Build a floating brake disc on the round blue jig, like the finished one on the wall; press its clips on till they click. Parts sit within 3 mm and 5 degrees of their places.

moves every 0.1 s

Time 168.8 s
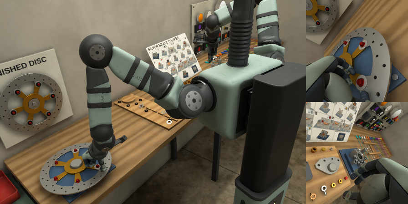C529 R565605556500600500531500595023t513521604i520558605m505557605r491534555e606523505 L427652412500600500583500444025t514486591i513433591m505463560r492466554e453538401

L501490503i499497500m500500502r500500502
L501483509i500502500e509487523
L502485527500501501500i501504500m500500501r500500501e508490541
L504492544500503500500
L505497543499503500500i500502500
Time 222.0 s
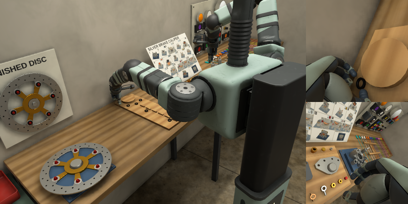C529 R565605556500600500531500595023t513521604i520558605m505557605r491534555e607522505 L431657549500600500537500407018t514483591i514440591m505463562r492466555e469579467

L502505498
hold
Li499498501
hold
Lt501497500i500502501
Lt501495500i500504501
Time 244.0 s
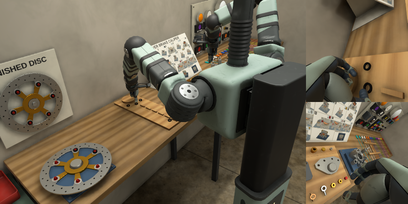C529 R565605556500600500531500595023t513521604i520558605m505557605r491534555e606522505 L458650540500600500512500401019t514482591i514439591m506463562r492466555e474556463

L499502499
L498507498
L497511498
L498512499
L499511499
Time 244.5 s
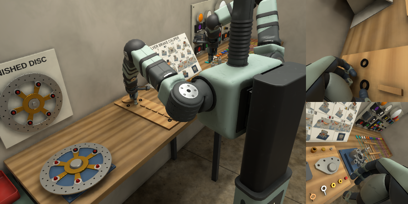C529 R565605556500600500531500595023t513521604i520558605m505557605r491534555e606522505 L457654540500600500512500401019t514482591i514439591m506463562r492466555e473559464

L500510498
L500507498
hold
hold
hold
Lt500498500i500501501
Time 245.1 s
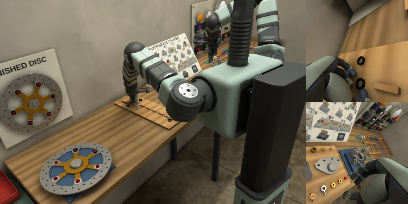C529 R565605556500600500531500595023t513521604i520558605m505557605r491534555e606523505 L457657540500600500512500401018t514482591i514439591m506463562r492466555e473561465

Lt500495500i500504501
hold
Li500504501
Li500505501
Lt500499500
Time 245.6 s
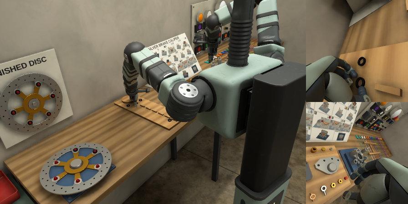C529 R565605556500600500531500595023t513521604i520558605m505557605r491534555e606523505 L457657541500600501512501401012t514477591i514442592m506463562r492466555e473561465

L501503496t501498500i501505500
Lt501498500i501505500
Lt501497500i501505500
Lt500497500i500505500
Lt500502500i500501500
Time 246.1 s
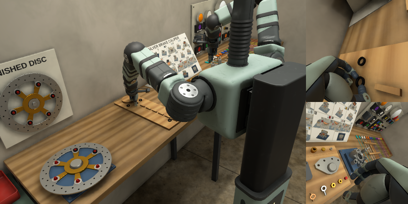C529 R565605556500600500531500595023t513521604i520558605m505557605r491534555e606522505 L457657541500600501512501401008t515475591i515446592m506463562r492466555e473561465

Lt500498498i501504498m500500499
Lt500494497i501507497m500500497r500500498
Lt501491496i502509496
Li501508497m500500497r500500497
L500498498t501492497i501509497m500500497
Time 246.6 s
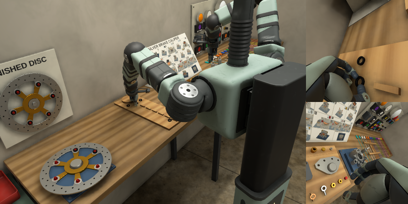C529 R565605556500600500531500595023t513521604i520558605m505557605r491534555e606522505 L457657540500600500512500401007t515475590i515447591m506463559r492466553e473561465

L501493498i501509497r500500498
L500485498t501493497i502507497m500500497r500500498
L500478495t501496498i501504498r500500498
L497477481500497500500t500497499m500500498r500500498
L494481465500493500500i500503499m500500498r500499498
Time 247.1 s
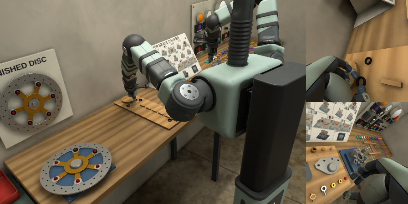C529 R565605556500600500531500595023t513521604i520558605m505557605r491534555e607522505 L456649537500600500513500401007t515475590i515447591m506463555r492466550e473553462

L492489454500492500500m500499498
L490496448500492500500
L490499447500492500500t501496498i501504498r500499499e487483473
L490499447500491500500e487485472
L490499447499491500500e489487472
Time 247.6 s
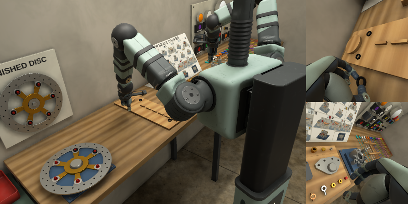C529 R565605556500600500531500595023t513521604i520558605m505557605r491534555e606523505 L449646507500600500531500405007t515475590i515447591m506462553r492465548e467541447

L491499447499492500500e490489472
L491499447500492500500
L491499447500492500500
L490499447500492500500
L490499447500491500500
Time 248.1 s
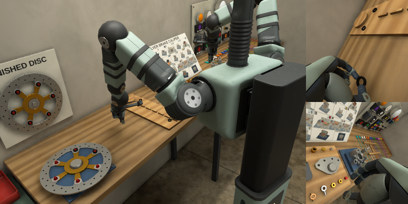C529 R565605556500600500531500595023t513521604i520558605m505557605r491534555e606523505 L444646481500600500544500410007t515475590i515448591m506462553r492465548e461535429

L490499447499491500500
L491499447499492500500
L491499447500492500500
L491499448500491500500
L491500448500491500500e503496477
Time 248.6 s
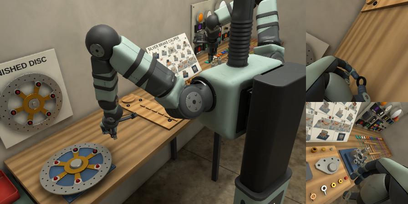C529 R565605556500600500531500595023t513521604i520558605m505557605r491534555e606523505 L436646449500600500560500420007t515475590i515448591m506462553r492465548e457533406

L492500448500492500500e505495494
L491499448499492500500e503496501
L491499448499491500500e499500504
L491500450500491500500e495505507
L492501455500492501500e491509507
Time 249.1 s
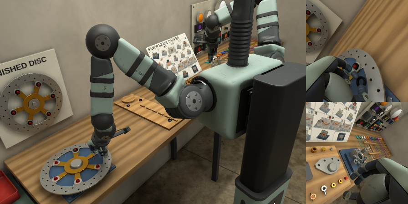C529 R565605556500600500531500595023t513521604i520558605m505557605r491534555e606523505 L430647421500600500572500430007t515475590i515448591m506462553r492465548e458533405

L494502466500495501500e491510500
L496504478500497500500e493508492
L499504488
hold
hold
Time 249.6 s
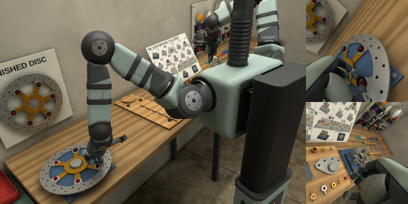C529 R565605556500600500531500595023t513521604i520558605m505557605r491534555e606523505 L428648412500600500574500433007t515475590i515448591m506462553r492465548e455536403

hold
hold
L499501499
L497504498
L498505498
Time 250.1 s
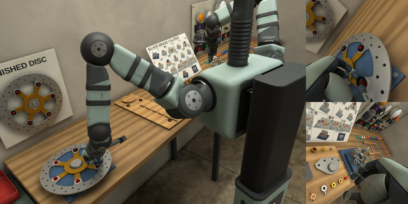C529 R565605556500600500531500595023t513521604i520558605m505557605r491534555e606523505 L427650412500600500574500433007t515475590i515448591m506462553r492465548e454537402

L500505499
L501503500
hold
Lt501495498i500504499
hold
